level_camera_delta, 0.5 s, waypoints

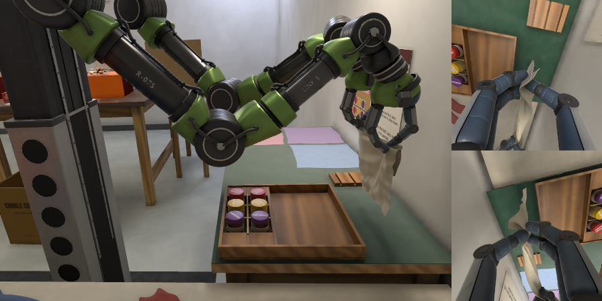R 335 241 627, 0 100 0, -99 0 17, 0, tips 0 -6 142, 12 7 144, -12 6 144. L 346 240 806, 0 100 1, 100 0 3, 0, tips 0 4 141, 12 -6 144, -12 -7 145. Base. Camera 487, -2 35 93, 100 5 0

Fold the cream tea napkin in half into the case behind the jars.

R499499504500500500500t500513493i500491495m500489495 L499499504499500500500t500487493i500511495m500512495 B470601500
